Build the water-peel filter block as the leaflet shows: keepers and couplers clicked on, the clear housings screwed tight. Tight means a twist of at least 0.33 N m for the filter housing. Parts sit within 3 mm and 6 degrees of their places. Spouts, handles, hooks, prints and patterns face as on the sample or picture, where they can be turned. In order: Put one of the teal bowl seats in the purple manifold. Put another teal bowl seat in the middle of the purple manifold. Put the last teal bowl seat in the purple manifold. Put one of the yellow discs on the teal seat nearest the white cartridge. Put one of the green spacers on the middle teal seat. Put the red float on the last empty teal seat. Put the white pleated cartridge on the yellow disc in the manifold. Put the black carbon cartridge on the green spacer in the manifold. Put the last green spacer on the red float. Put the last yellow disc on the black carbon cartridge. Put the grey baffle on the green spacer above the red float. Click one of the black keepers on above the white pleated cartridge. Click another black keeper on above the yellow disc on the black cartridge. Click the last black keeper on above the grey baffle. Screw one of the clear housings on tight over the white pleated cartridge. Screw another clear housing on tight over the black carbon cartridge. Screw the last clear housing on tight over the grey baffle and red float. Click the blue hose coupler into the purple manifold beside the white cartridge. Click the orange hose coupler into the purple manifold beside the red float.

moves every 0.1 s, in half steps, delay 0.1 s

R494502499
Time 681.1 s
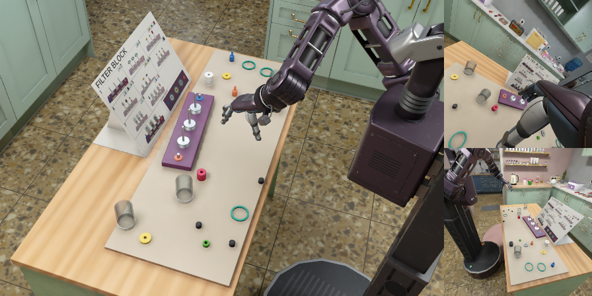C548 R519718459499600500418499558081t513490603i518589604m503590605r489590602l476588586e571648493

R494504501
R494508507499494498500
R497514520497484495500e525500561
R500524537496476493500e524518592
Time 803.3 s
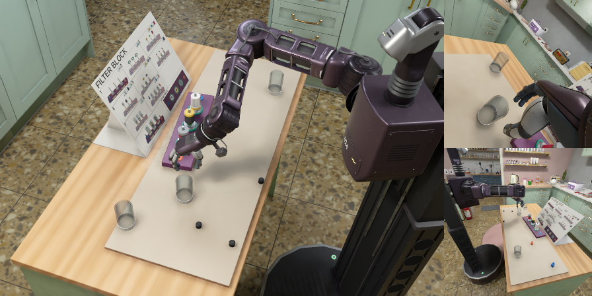C548 R485766465500600501400500497042t512512605i520567606m505566606r492533555l482532549e524703524

R520526414500488500500e484488463
R517544428500490500500
R515562436498492500500i500499500
R512566447498494500500
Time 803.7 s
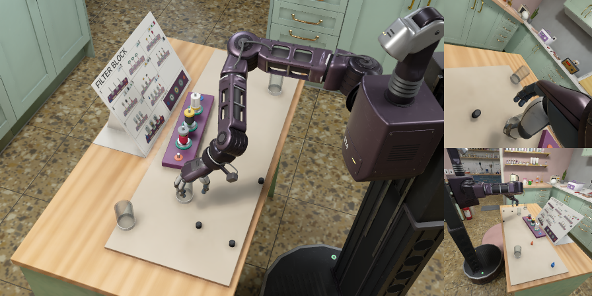C548 R490771447500600501401500488042t512512605i520567606m505566606r492534555l482532550e518703509

R509556459500494500500
R507540471
R503526480500498500500
R498514489500498500500
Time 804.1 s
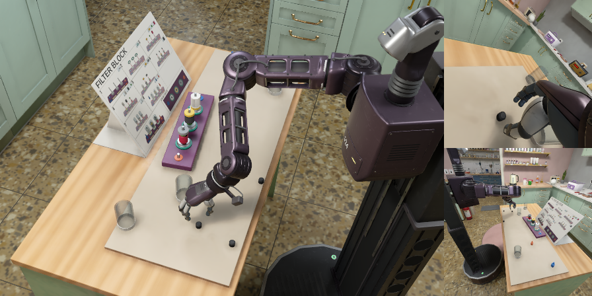C548 R493782438500600500401500484042t512512605i520566606m505566606r492534555l482532550e517712500

hold
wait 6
R495504497
hold
hold
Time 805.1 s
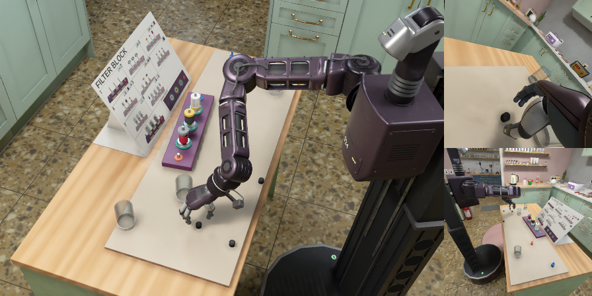C548 R493783437500600500401500483042t512512605i520566606m505566606r492534555l482532550e517713499

hold
R497514497t500505500i500494500m500494500
R497524497
R497532497t500505500m500494500
R497532497t500503499i500497499m500498499
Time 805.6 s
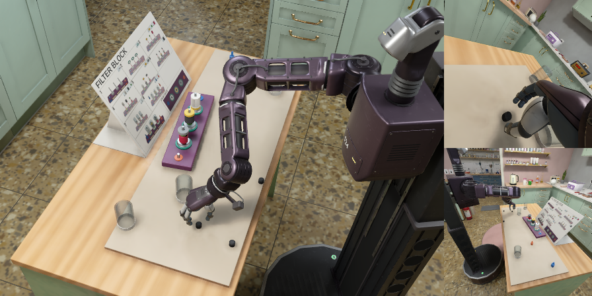C548 R493785437500600500401500483035t512515605i520562606m505562606r492534555l482532550e517714499

R497526497t501508499i499495499m500496499r500500499l500501499
R495518497t500502500i500499500m500499500r499500500l500501500
Ri500501500
R497506497m500501500r500500501l500500501
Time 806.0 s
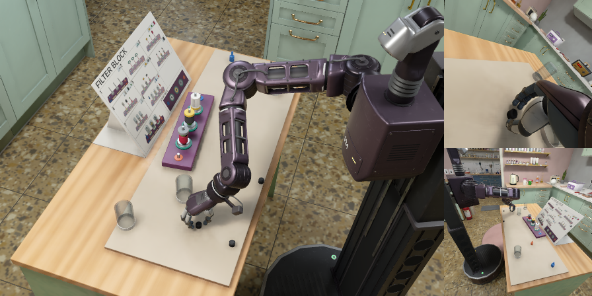C548 R493790437500600500401500483024t513521604i520557605m505558605r492534555l482533549e517717498

Rm500501500
hold
Rt500506500i500495500m500495500
Rm500495500
Rt500506500m500495500
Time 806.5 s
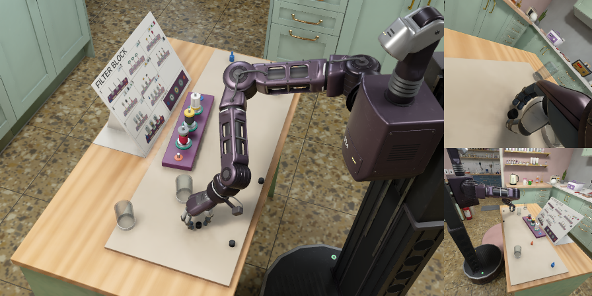C548 R493790437500600500401500483023t513522605i520557605m505557605r492534556l482533550e517717498

Rt500505500i500495500m500495500
Rt500505500i500495500m500495500
Rt500505500i500495500m500495500
Rt500500499i500495500m500500499
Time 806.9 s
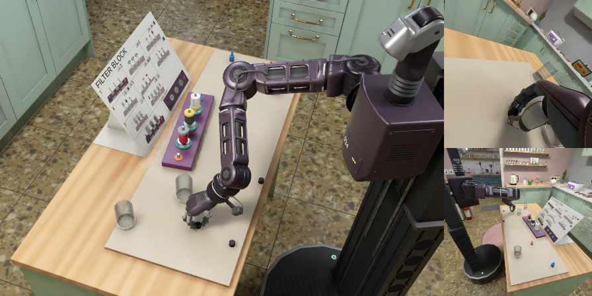C548 R493790437500600500401500483013t513527605i520552605m505552606r492534556l482533550e517717498

Rt500506498i499498499m500498499r500500499
Rt501512496i499496498m500495497r500500498l500500498
Rt502517494i499495497m499493497r500500497l501500498
Rt501513496i499495498
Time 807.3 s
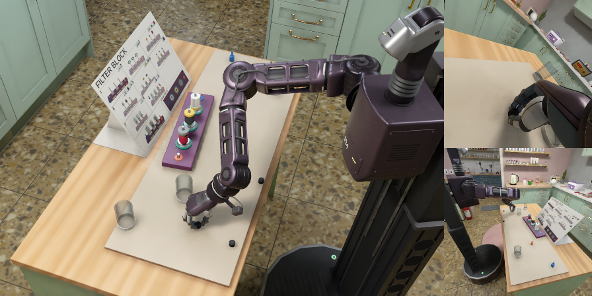C548 R493790437500600500401500483011t513528604i520551605m506552605r492534555l482533549e517717498

R496494501t501511497r500500498l501500498
R495480505r500500498
R491460512r500500498l500500498
R489444522500502500500t501512496r500500498l500500498
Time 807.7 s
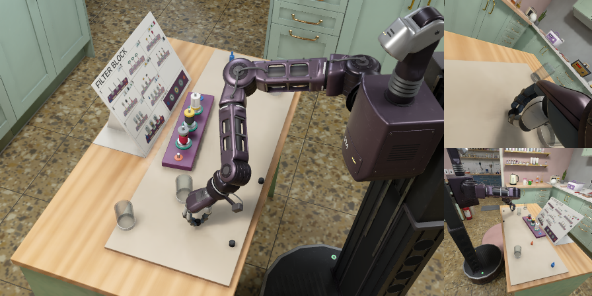C548 R493786438500600500401500483010t513528604i520551605m505551605r492534552l483533547e517716499

R485430540r500500498
R481422555500502498500t501513496r500500498l500500498
R479432565500504498500t501514495i499493498m500493497r500500498
R477448573t501516494m500492497r500501498l500501498
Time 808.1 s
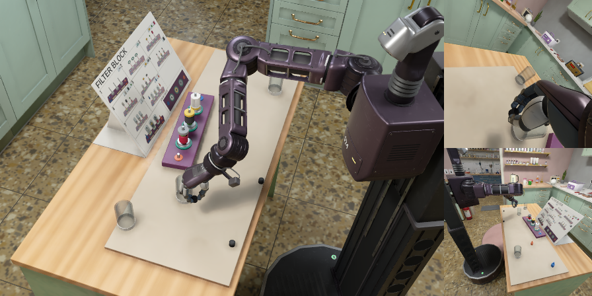C548 R490771448500600500401500484010t513529604i520551605m505551605r492534550l482533545e518705509

R476468585502504500500i499492498
R478486597502506500500
R480494606r499501499l500501499e572484613
R481496610500504498500
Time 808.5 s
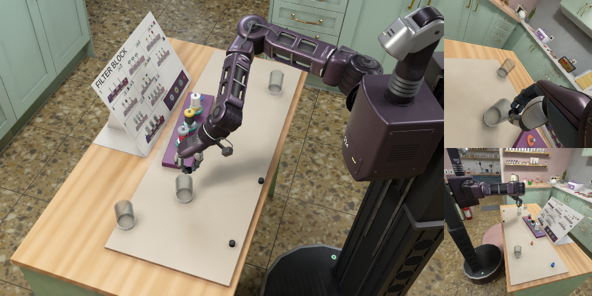C548 R486764468499600500401500488009t513529604i520551605m505552605r492535548l482534543e525699525

R483494609500506498500
R485494609502506499500
R488496612502506500500
R492496613500506500500
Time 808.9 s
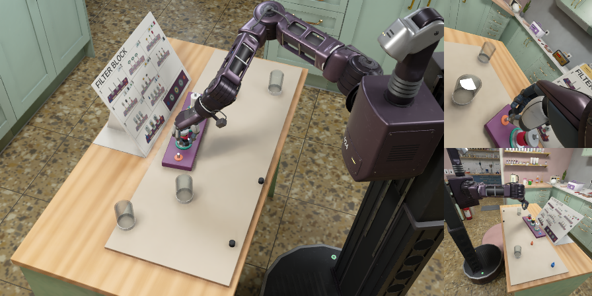C548 R483762492500600500400500491009t513529604i520550605m505552605r491535547l482535543e537697542

R497498612500506500500
R499500611
R503502612502504500500
R505502610502506500500
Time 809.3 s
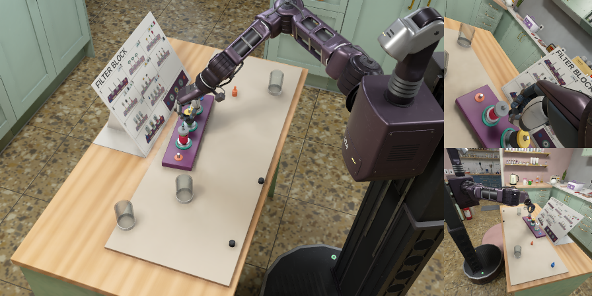C548 R483761517500600500400500495009t513529604i520550605m505552605r491535547l482535543e552699554

R508504609502506499500
R511504603500506498500
R511506587
R509510566502504500500
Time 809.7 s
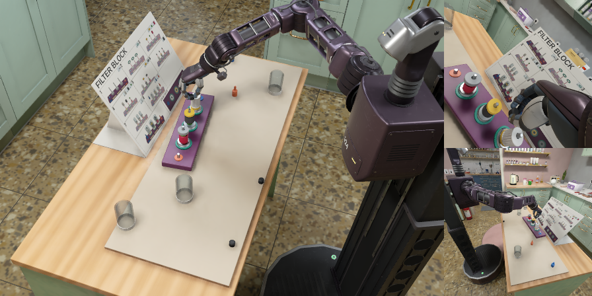C548 R486761540500600500400500499009t513529604i520550605m505552605r491535547l482535543e565702560

R505512542
R502512525
R500508508
Rt501514495i498492497m500491496r500501499
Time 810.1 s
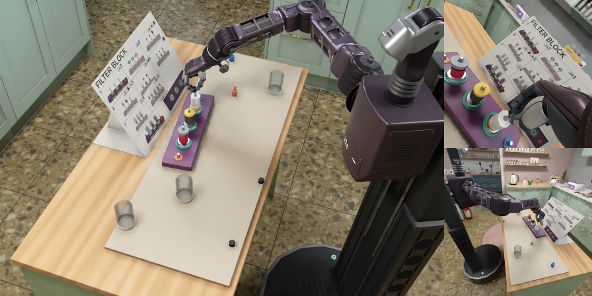C548 R487763549500600501400500500009t513529604i520550605m505552605r491535547l482535543e570704562

hold
hold
hold
hold
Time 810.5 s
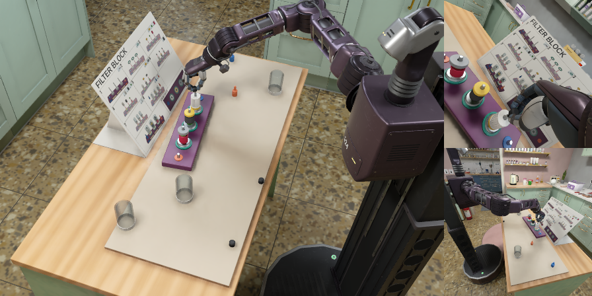C548 R487763550500600501400500500009t513529604i520550605m505551605r491536547l482535543e571704562

R499502494t500512496i499493498m500492497
R499502494498500500500t500510497i499495498m500494498
hold
hold
hold
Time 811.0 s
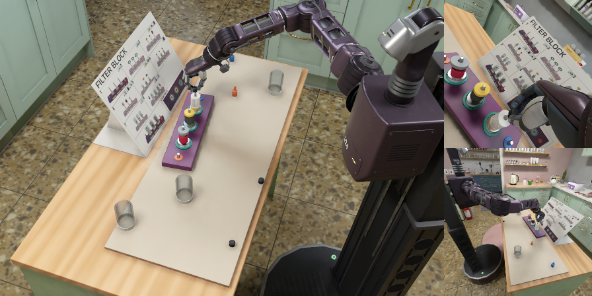C548 R487763549500600500400500500010t512528604i520550605m505552605r491536547l482535543e571704562

hold
hold
R499510494
R500518492
R499520494
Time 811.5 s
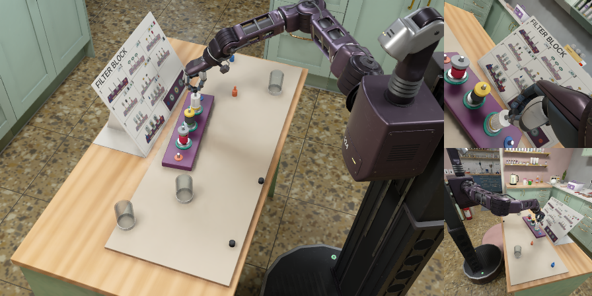C548 R488764549500600500400500500010t512528604i520550605m505551605r491536547l482535543e571704562

R499520496500500498500
R499518496
R499516496
hold
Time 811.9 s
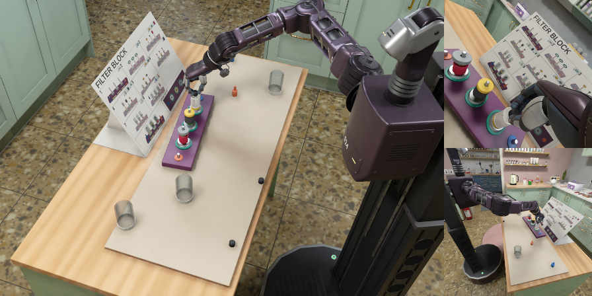C548 R488767549500600500400500500010t512528604i520550605m505551605r491536547l482535543e570704562

hold
R497514495t502515495i499494498m500492496
R497522495t502518493i499492497m500490495
R499526494t503520492i499491497m500490495
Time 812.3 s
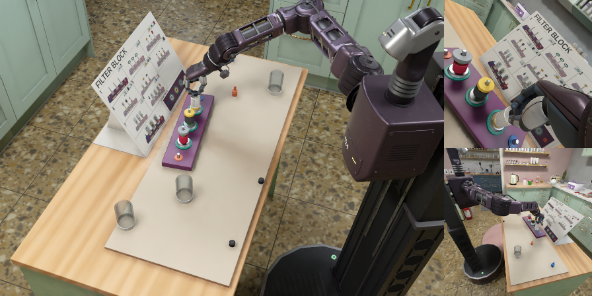C548 R488768549500600500400500500009t512528604i519549605m505551605r491536547l482535543e570704562

R499528494t503522491
R499526496i498492497
hold
R497514495
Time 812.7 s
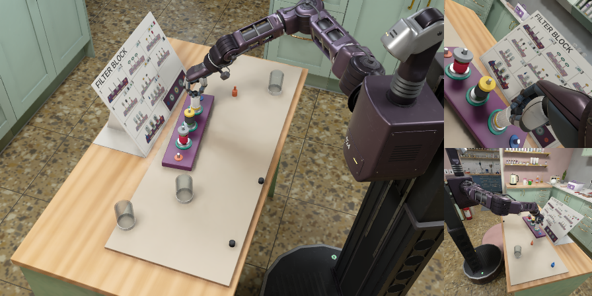C548 R488769549499600500400499500008t511529604i520548604m505551604r491536547l482535543e569704562

R497502497
R497496497
R499496496
R497496493
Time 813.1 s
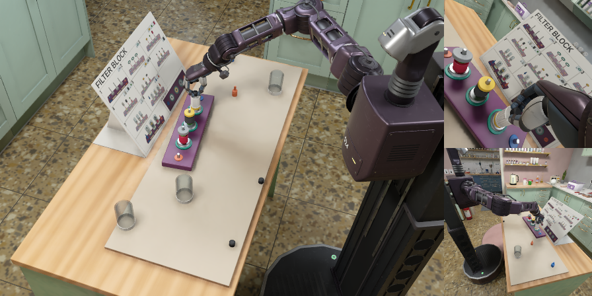C548 R488769549501600500400501500008t512529604i520549604m505551605r491536547l482535543e569704562

hold
hold
hold
R497508495
R497514495
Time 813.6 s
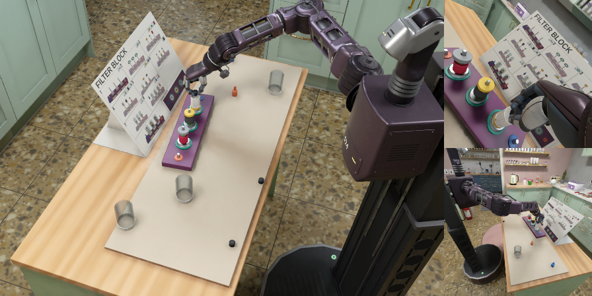C548 R488768549500600500400500500008t512529604i520549604m505551605r491536547l482535543e570704562

R497520495
R499520496t501522491m500490496
R499526496
R497530495
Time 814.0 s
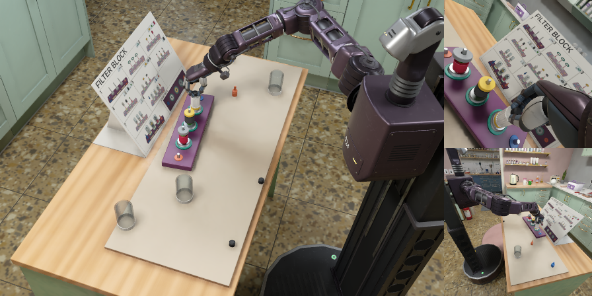C548 R488769549499600500400499500008t512529604i519549604m505551604r491536547l482535543e569704562

R499532496t503521491
R499528498
R497516497
R499502498
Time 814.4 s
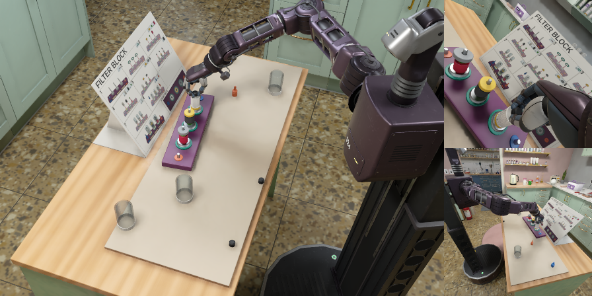C548 R488769549499600500400499500008t511529604i519548604m506551605r491536547l482535543e569704562

R499498498
R499496496
hold
hold
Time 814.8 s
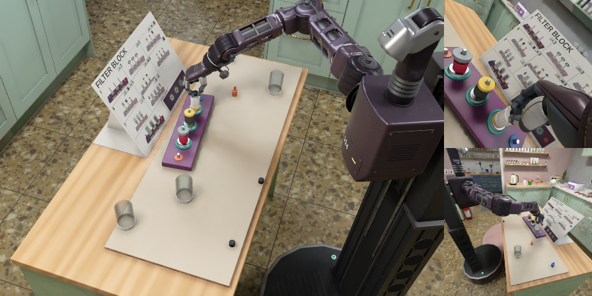C548 R488768549500600500400500500008t512529604i519549604m506551605r491536547l482535543e570705562

hold
hold
R497506495t501511497i499496499m499495498
Rt500499500i500499500m500499500
Rt500498500i500502500m500502500
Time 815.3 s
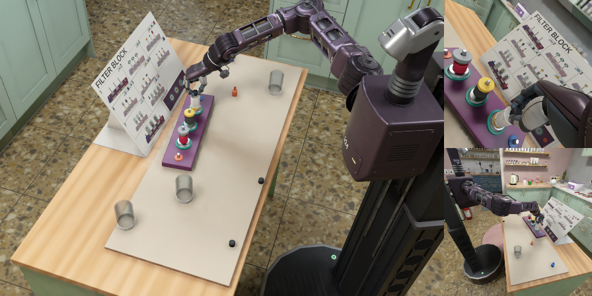C548 R488768549500600500400500500009t512529604i519549604m506551605r491536547l482535543e570704562

R499500494t500496500i500504500m501505500
R499486494t500495500i500507500m500507500r500500501l500500501
R499474496t501495500i500507500r500498505l500498504
R499482496i500504500m500502500r500499504l500499503
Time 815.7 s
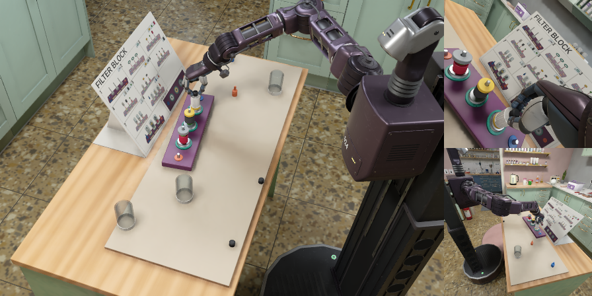C548 R488767549500600500400500500017t512524604i520553605m506555605r491536547l482535543e570704562

Rr500498504l501498503
Rr500499504l501499504
Rr500499504
Rt500505500i500497501m499495500r500500503l500500503
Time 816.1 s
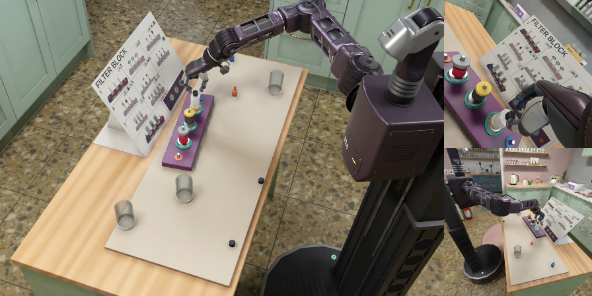C548 R488764549500600500400500500024t513521604i520557605m506558605r492534552l482533547e571704562

R499502496t500504500
Rt500504500i500496500m500495500
Rt500503500i500494500m500495500
Rt500503500i500494500m500495500
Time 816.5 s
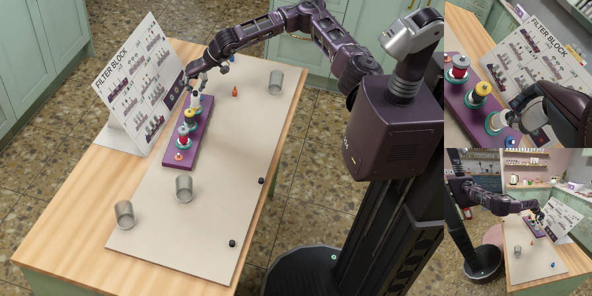C548 R488764549500600500400500500016t513525604i520554606m505553605r492534555l482532550e571704562

Rt500503500i500495500m500495500
Rt500504501i500494500m500495500
Rt500504500i500494500m500495500
Rt500504500i500494500m500495500
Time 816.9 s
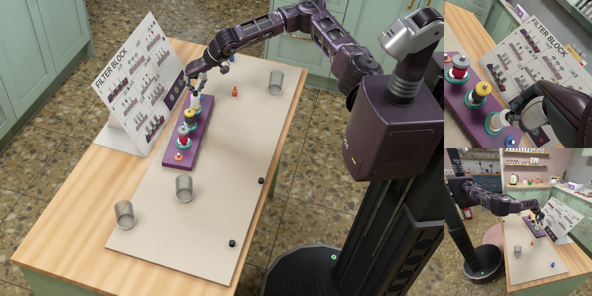C548 R488764549500600500400500500007t513528604i520548606m505547605r492534555l482533550e571704562

Rt500506500m500496500
R499506496
R499514496t500505500
R499524496t500504499i500497499m500498499
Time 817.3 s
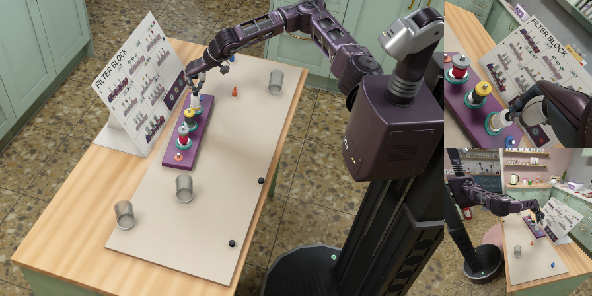C548 R488764549500600500400500500000t513533605i520543606m505542606r492534555l482533550e571704562

R499532496t500506498i499496499m500498499r500500499l500500499
R501538496t501514494i498492497m499493498r500500498l501501498
R500538498t500509497i498494498m500497500
R498532500t501509497r500500498l501500498
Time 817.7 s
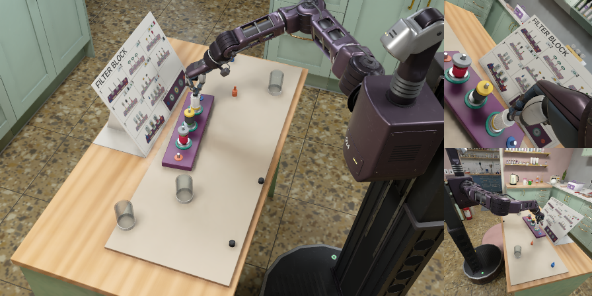C548 R488766548499600500400499500000t512533605i520540605m505538603r492534554l482533549e570704562

R498520501r500500498l500500498
R498508501
R496498499
R497490497r500501499
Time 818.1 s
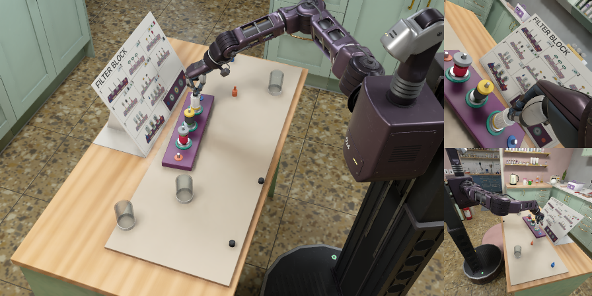C548 R488766549500600500400500500000t514533605i519539605m505536602r492534552l482533547e570704562

R499492498t500507498i500499500m500503501
Rt500507498r500501500
Rt500508497m500501500r500500501l500500501
R499502494t500510497i499497499m500499499r500500501l500501500
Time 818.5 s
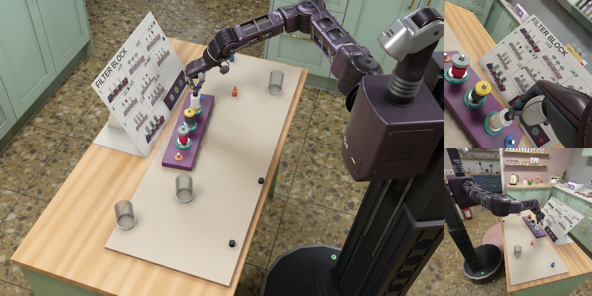C548 R488764549500600500400500500000t513534605i520540605m505539604r492534551l482533546e571704562

Rt501511496m500498499r500500499l500501499
Rt501512496i498496498m500497499r500500498
Rt501510496l500500498
Rt500503498i499498499m500501500r500500498l500501498
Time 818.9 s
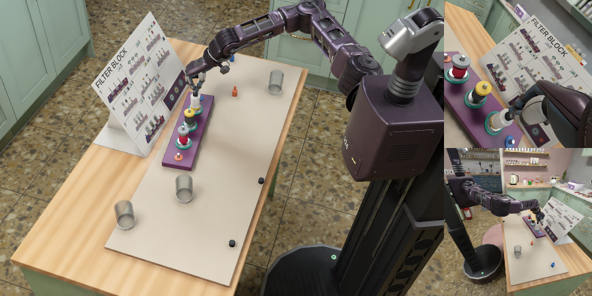C548 R488764549500600500400500500000t513536604i520541605m505539604r492534550l482534546e571704562

Rt499501499i500499499m500502500l500500499
Rt499496500i501504501m500508502r500500501l501500501
Rt499489500i502512501m501515502r500500503l501498504
Rt499486500i501514501m501517501l500499503
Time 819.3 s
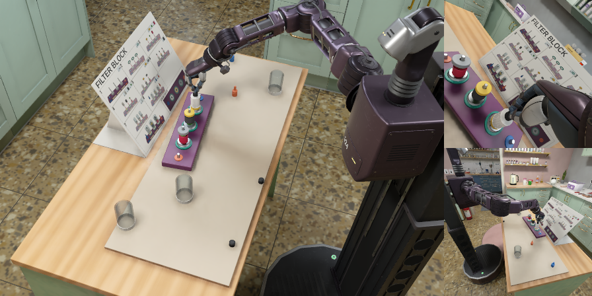C548 R488764549500600500400500500000t513533604i520544606m505543605r492534550l482534545e571704562

Ri500513500m500512500
Ri499507499r500500502l500500501
Rm499502500l500500501
hold
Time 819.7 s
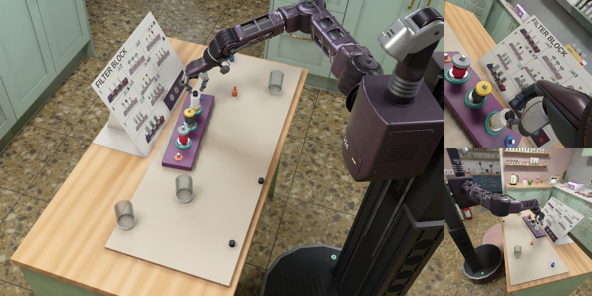C548 R488764549500600500400500500024t512521604i520558606m506558605r492534553l482533548e571704562

R497506495r500500502l500500501
R497512495l500500501
R499520496
R499522496l501500501
R499518496
